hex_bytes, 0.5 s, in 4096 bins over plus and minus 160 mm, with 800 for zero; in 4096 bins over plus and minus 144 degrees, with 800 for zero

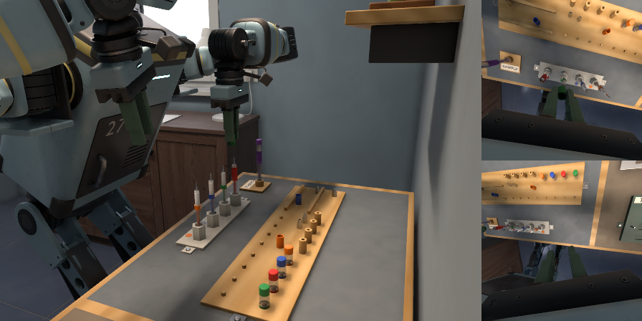R -161 132 593, 10 97 22, -16 24 -96, 26. L -26 210 884, 0 100 0, -40 0 -92, 15. Base. Camera 414, -1 30 96, 100 2 0

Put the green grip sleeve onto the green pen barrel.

800800800800800800C34729886AA2800800800EBA800800800
